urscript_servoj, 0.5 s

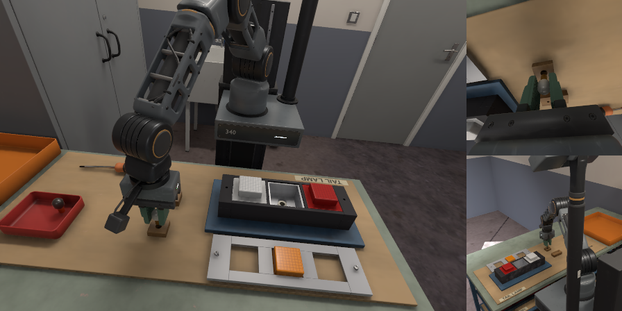R joints 19 48 83 0 49 -19, 562 -177 62, -1 0 -100, 0 -100 0, 19. Torso joints 559. Base. Camera 880 -28 461, -81 0 -58, -7 99 8
servoj([0.3380, 0.8379, 1.4548, -0.0042, 0.8555, -0.3360])
rq_move(203)
set_torso([0.559])
set_base([0.000, 0.000, 0.0000])

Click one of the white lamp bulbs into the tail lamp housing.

servoj([0.2361, 0.6190, 1.6204, -0.0031, 0.9089, -0.2350])
rq_move(254)
set_base([0.000, 0.000, 0.0002])
